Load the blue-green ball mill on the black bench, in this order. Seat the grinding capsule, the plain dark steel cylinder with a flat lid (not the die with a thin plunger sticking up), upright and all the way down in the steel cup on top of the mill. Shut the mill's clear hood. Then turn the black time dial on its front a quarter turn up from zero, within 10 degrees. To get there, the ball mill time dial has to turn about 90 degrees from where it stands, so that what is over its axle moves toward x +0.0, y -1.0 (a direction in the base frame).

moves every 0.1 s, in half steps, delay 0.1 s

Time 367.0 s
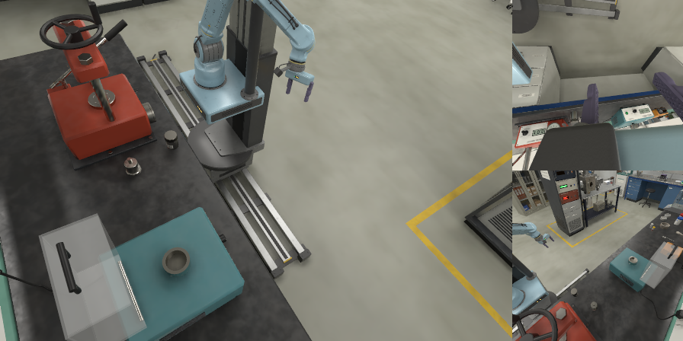C556 R553698478492594468578486439072e491614523

hold
B500502500
B500508500
B500516500
B500524500
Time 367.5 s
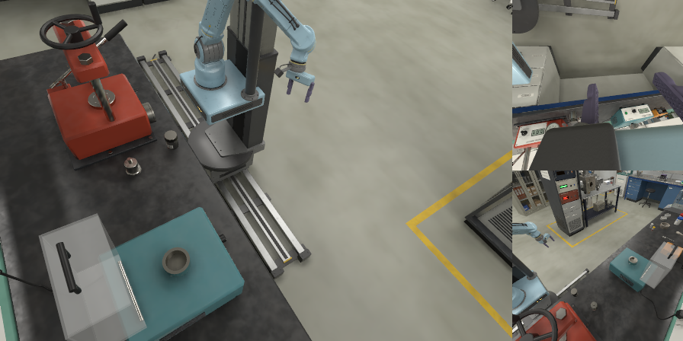C556 R554698476492594468578486439072e491614522

B500531500
B500538500
B500545500
B500551500
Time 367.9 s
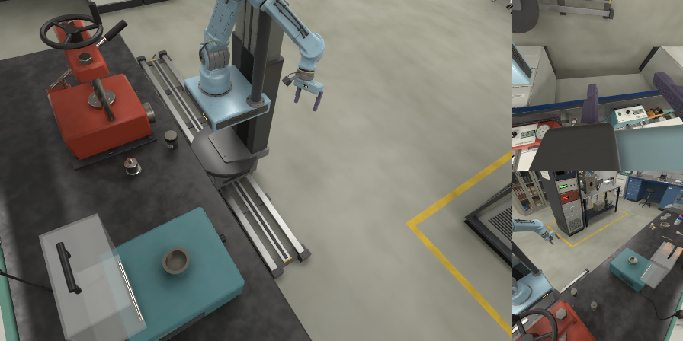C556 R563698461492594468578486439072e501614507

B500555501
B500560501
B500564500
B500566500
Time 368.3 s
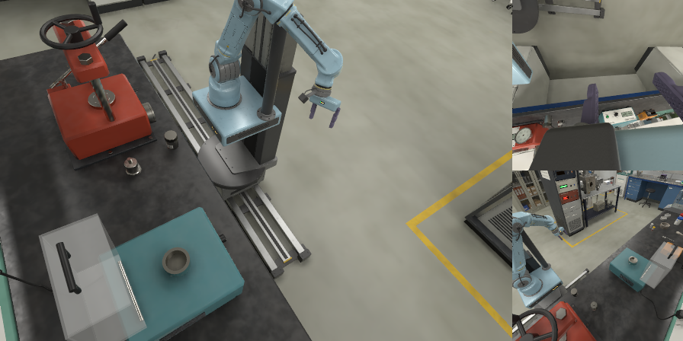C556 R577698440492594468578486439072e514614485

B500568500
B500569500
B500569500
B500568501
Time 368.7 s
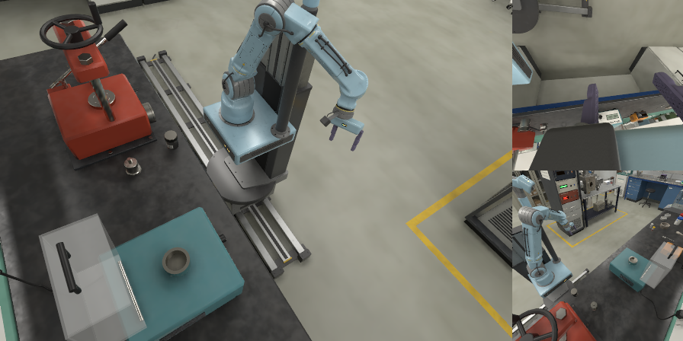C556 R593698414492594468578486439072e530614460

B500566501
B500563500
B500559500
B500555500
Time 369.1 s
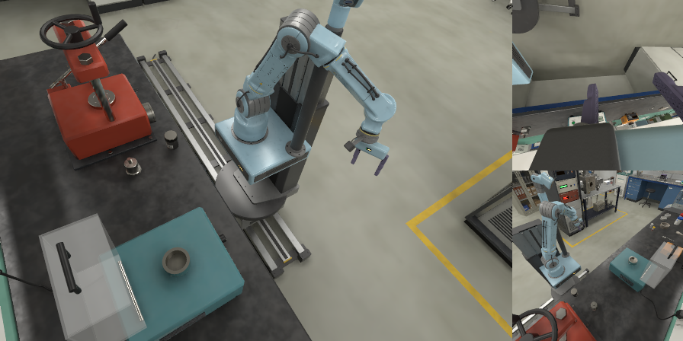C556 R606698393492594468578486439072e541614441

B500549500
B500544500
B500538500
B500530500
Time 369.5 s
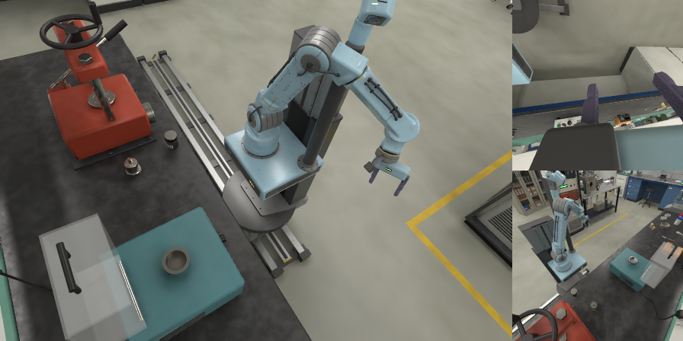C556 R618698374492594468578486439072e555614419

B500522500
B500515501
B500508500
hold
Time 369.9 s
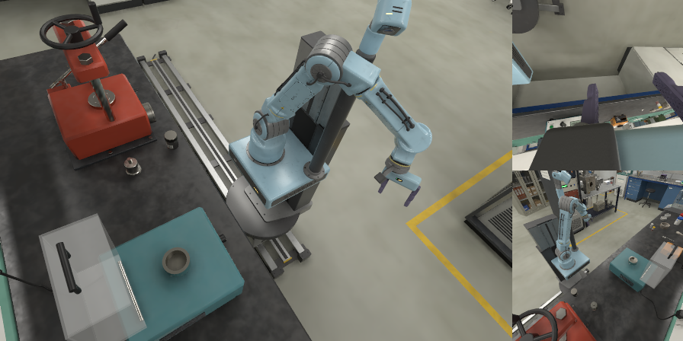C556 R622698368492594468578486439072e559614413

hold
hold
hold
R476500508501516496500
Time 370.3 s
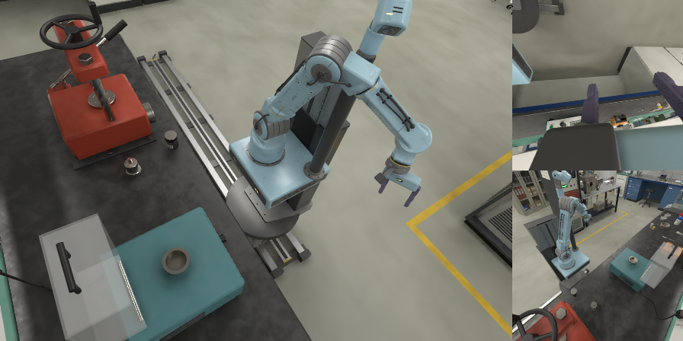C556 R621698368492594468578486439072e559614413

R450502515503534492500
R420502524504554487500
R399504528507572485500
R382504535506584487500
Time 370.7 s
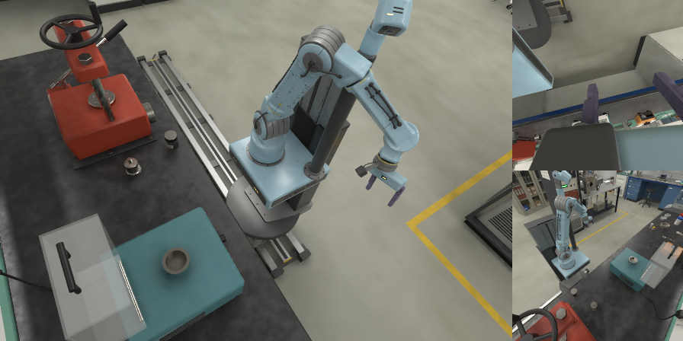C556 R609699372490596473555483418072e554611419

R379504537506586489500
R377504537504588491500
R375504536503588492500
R375506538503588496500
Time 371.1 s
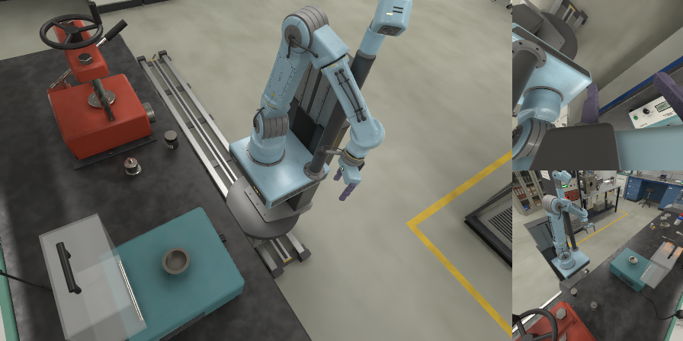C556 R579700380484598487484484403072e542606438

R375504538502590500500
R375504538501590504500
R377504539499588506500
R377504537499588508500
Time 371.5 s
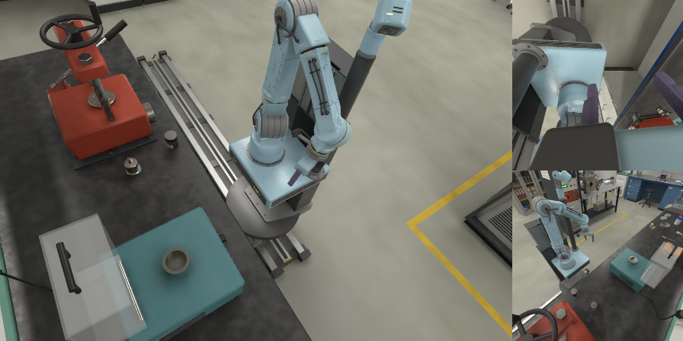C556 R552701389479598500427484434072e538606452

R377502537498588512500
R377502537497586516500
R375504538495586517500
R374504536494588519500
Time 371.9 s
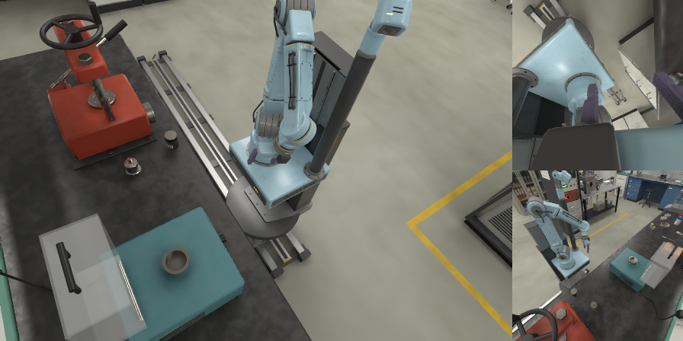C556 R526702397475596513403475493072e539606457

R375502536494586523500
R375502536493584527500
R377504537493582529500
R378504535490582531500
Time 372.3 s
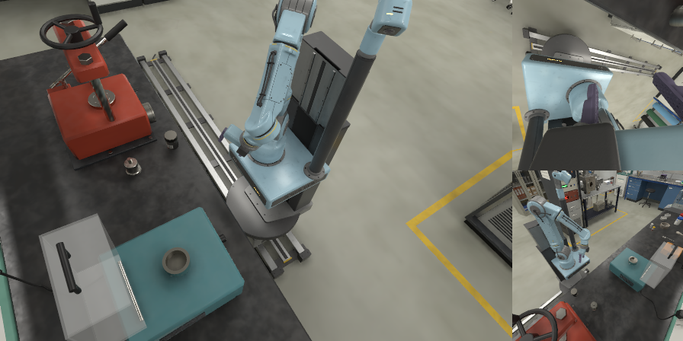C556 R499703405470592525424461553072e538606452

R380502533490578535500
R384502534487576536500
R389504531485572538500
R391502529483570540500
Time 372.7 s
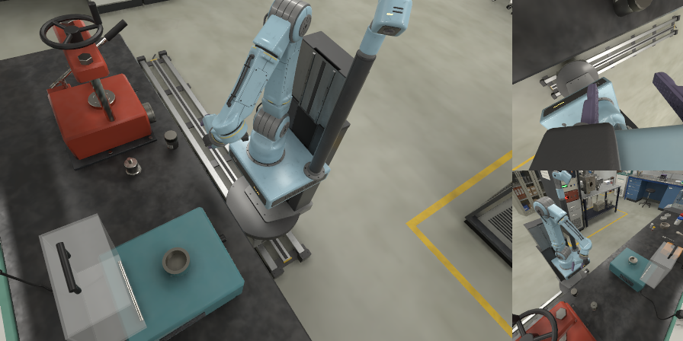C556 R475704412465587535476456587072e532605442

R397504528480566541500
R404504525478562541500
R408504524476560540500
R413506521474556542500
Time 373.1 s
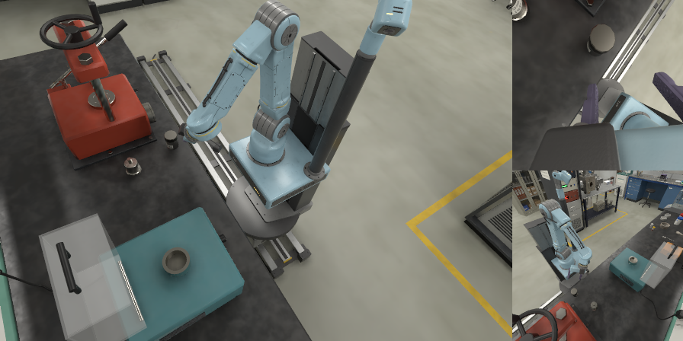C556 R454705418459582539532472591072e522607434

R424506517474548540500
R443504512478536533500e478508476
R460502509484526523500
R479500504490514512500
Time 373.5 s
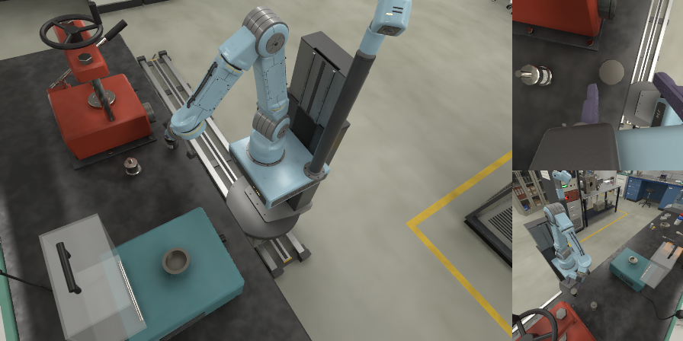C556 R441706422451578539561498579072e517608429

hold
hold
hold
hold
R495518503
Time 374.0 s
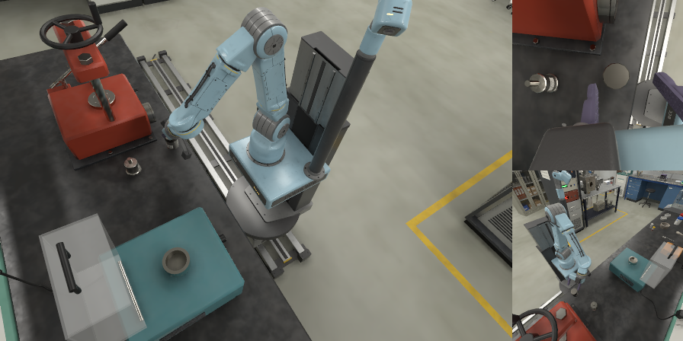C556 R440706422451578539562500578072e517609429

R488536508500498500496
R486548510
R486550510500498500495
R486546510
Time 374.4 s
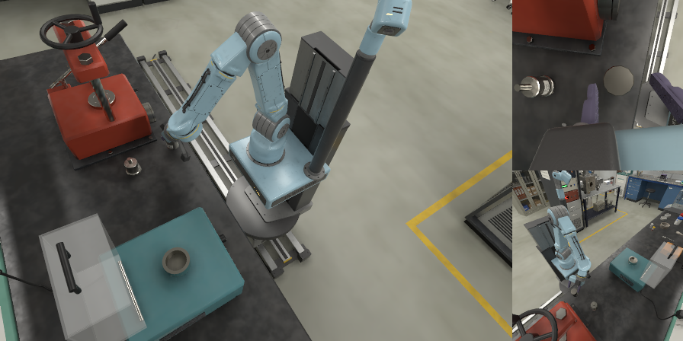C556 R438714423450578538562500579066e510611423

R490538510500500500485
R500522510
R506508509
R505500507
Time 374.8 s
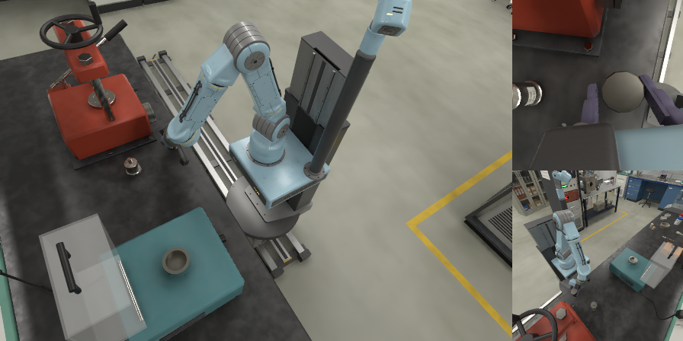C556 R436720425450578539561500579050e506613420

hold
hold
R500500500500500500483
hold
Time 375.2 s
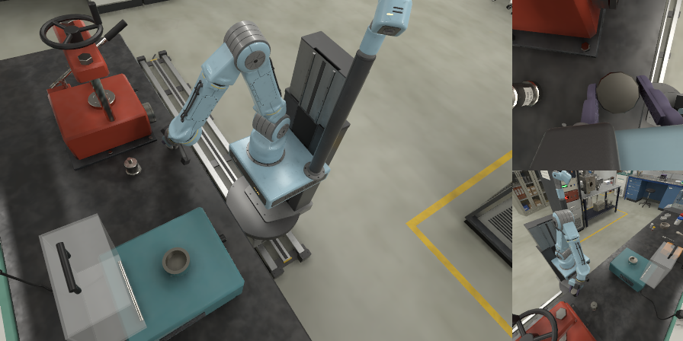C556 R437720426450578538561500579051e506613420

hold
hold
hold
hold
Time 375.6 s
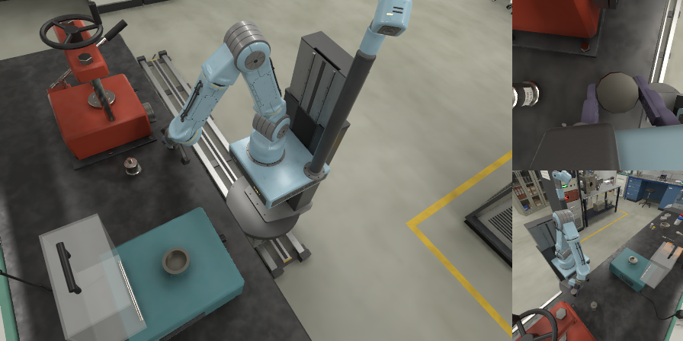C556 R437720426450578538561500579046e506613420

hold
hold
R501478494
R504452487500498500500
R509426473500488500500
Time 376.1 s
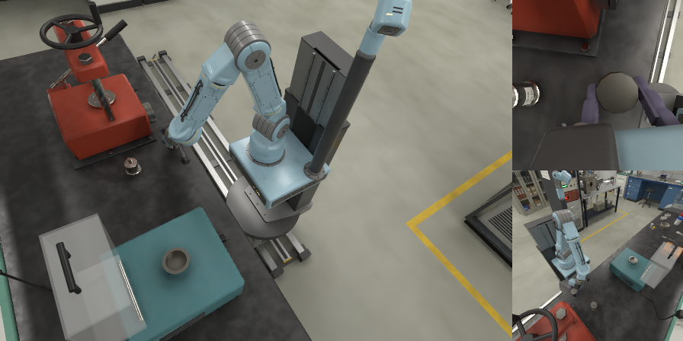C556 R437717425450578538561500579046e510611423

R509412459502478500500
R511416449502466500500
R510428443500456500500
R510440445500452500500
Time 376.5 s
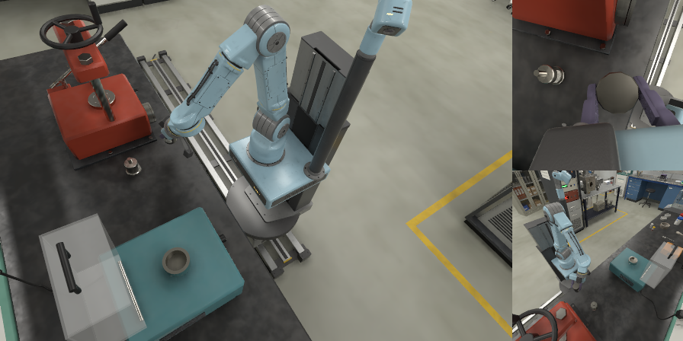C556 R439702418445578530548500588046e520607432

R512450447500450500500
R514458446500450500500
R514460446500450500500
R514460444500450500500
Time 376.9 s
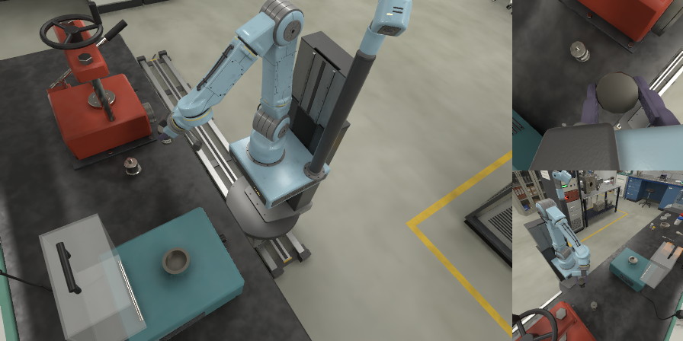C556 R442690404437578505508500600046e530606443

R515462442500450502500
R518464436500450502500
R520466433500450500500
R521468427500450500500
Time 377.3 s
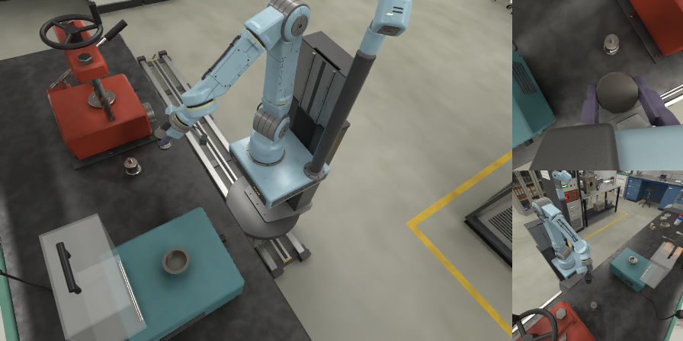C556 R445683393439577484475500597046e533605446

R525470421500450500500
R528474416500450500500
R529476408500450500500
R531482396502452500500
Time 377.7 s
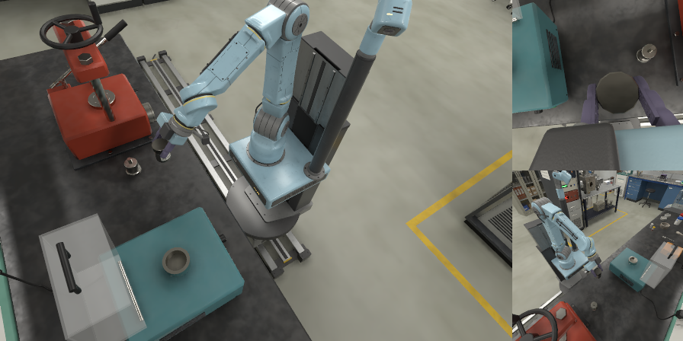C556 R451676373451577460438501578046e531605445

R535486386502454500500
R540488383500454500500
R540490379500452500500
R540490379500452500500
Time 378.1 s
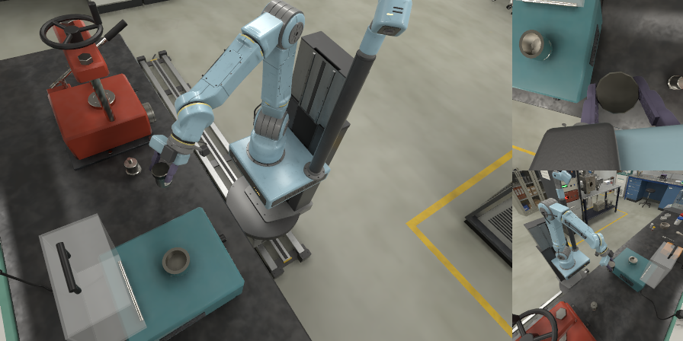C556 R459673348467578446414500552046e526607432

R538492381500454500500
R539490385498454500500
R539494387498456500500
R535504397500460500500e472530422
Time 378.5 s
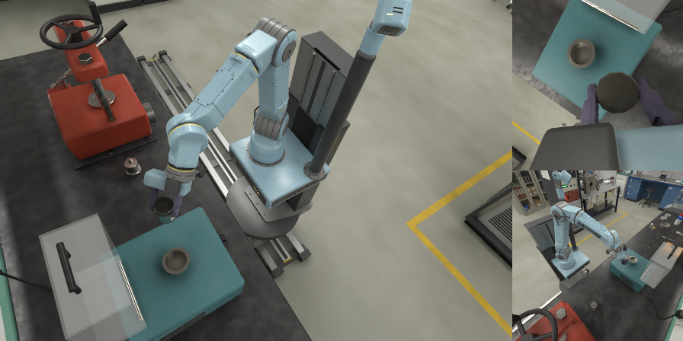C556 R468671323488577438402500519046e520611416

R528516412500466500500
R521526443500476500500
R509532471500488500500
R504522491
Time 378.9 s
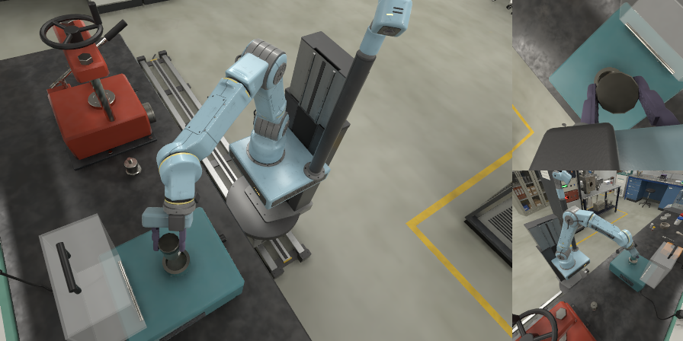C556 R473675306502577437400500497046e515616405

hold
R500500502
hold
hold
hold
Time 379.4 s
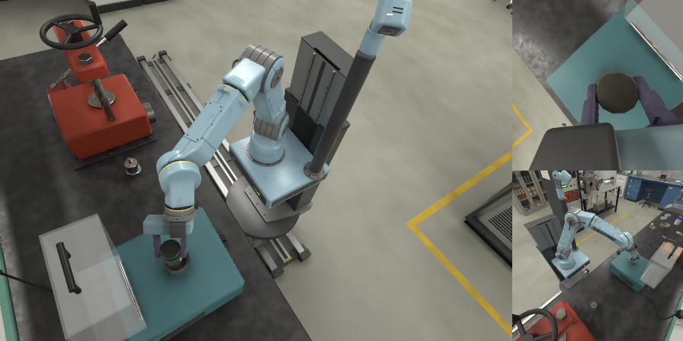C556 R473677306502577437400500496046e515617404

R502506498
R507514497
R507518497
R502516498
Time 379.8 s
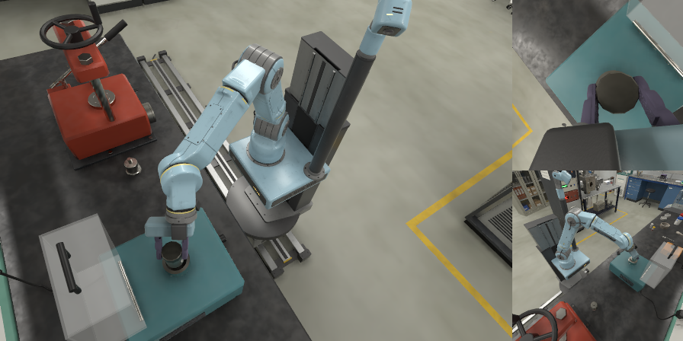C556 R474680305502577437400500496046e515617404

R500518500
R500520500
R500520500
R500520500
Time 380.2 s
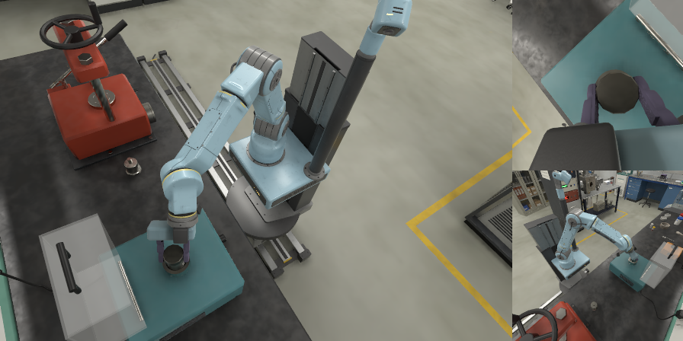C556 R474684305502578437400500496046e514618403

R500516502
R500512502
hold
hold
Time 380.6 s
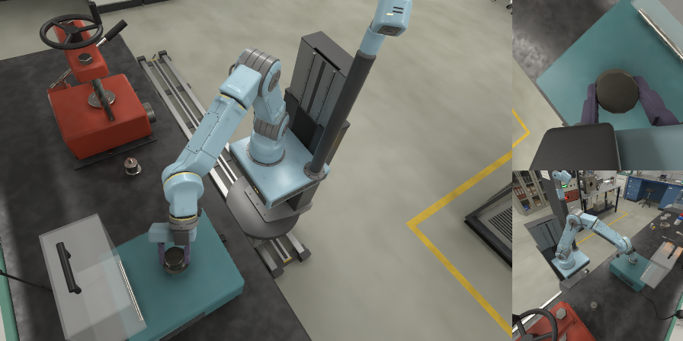C556 R474686305502577437400500496046e513618402

hold
R500498500500500500500
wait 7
R500500500500500500510
hold
hold
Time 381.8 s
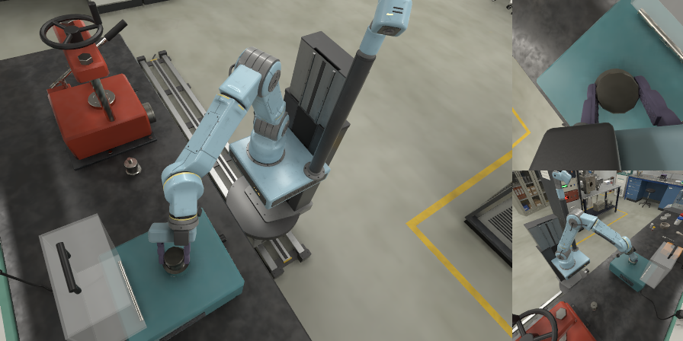C556 R475686305502577437400500496056e513618402

hold
R500496500500500500506
R501478504
R503456507
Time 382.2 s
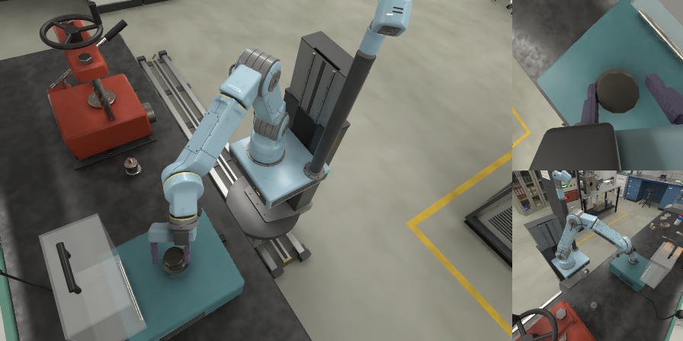C556 R475684305502577437400500496062e514618403

R499434506499500504500
R489420502496498511494
R473414493493496527500
R459412482492496543488
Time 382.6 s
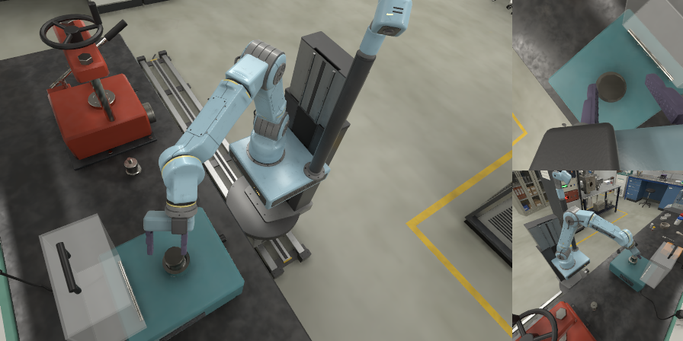C556 R472668305495575434401489495056e517615407

R452416475494496554500
R447418476500496557493
R445424478506498558500
R443426475510498557495
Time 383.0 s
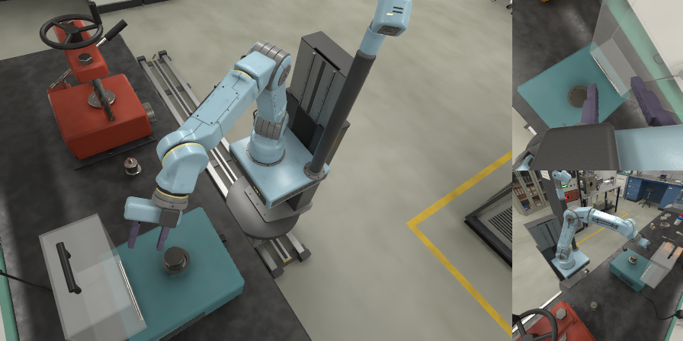C556 R462652301471569433411455492043e519615405

R442430473516498556500
R436436470521498555497
R435446466522496549500
R435454466521494540500
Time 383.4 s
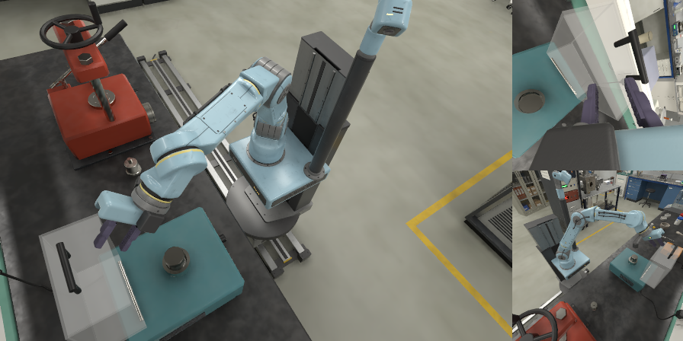C556 R448636294444558441439423481036e518623392

R444470472517494530500
R461484479511494518500
R479494490
R492500497
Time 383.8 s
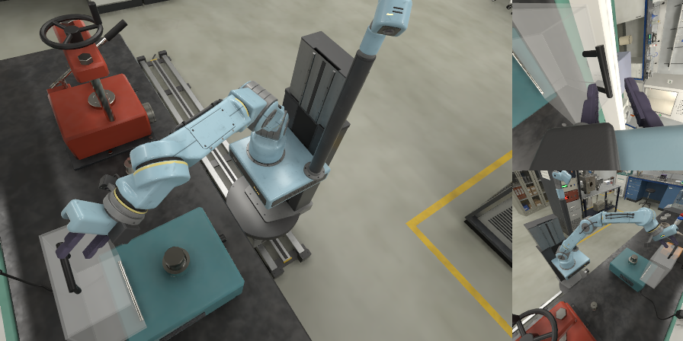C556 R439631290438555444452417471036e511630384

R500500500500500500500
hold
hold
hold
R488510488500500500494
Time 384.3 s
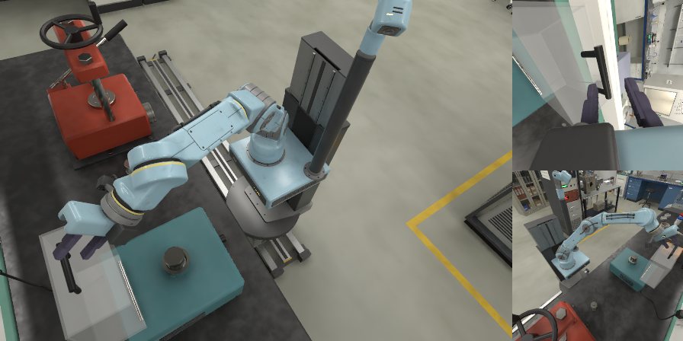C556 R439631290438555444452417471036e511630384

R476522477500500500488
R470530472
R476522477500500500487
R482508485
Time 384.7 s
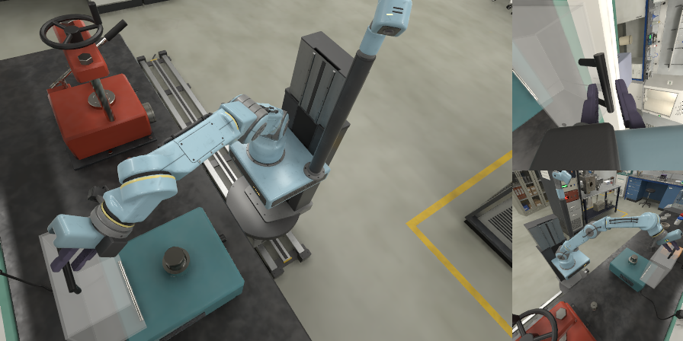C556 R434636285438555444452417471017e505638378

R491498492
R496496497500500500494
hold
hold
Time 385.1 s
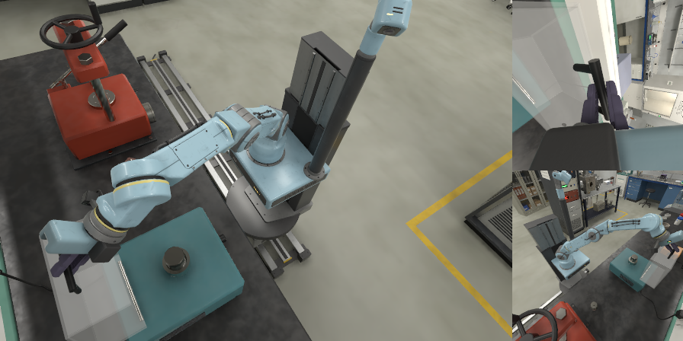C556 R433636284438555444453417471012e502641376

R500500500500500500495
hold
hold
R509498506
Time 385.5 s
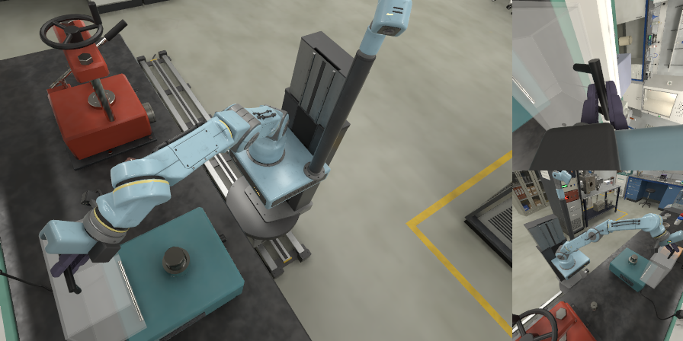C556 R433636284438555444453417471011e502641376

R529496518
R553496532500500498504
R570500541501500496500e577428555
R575506546501500494500
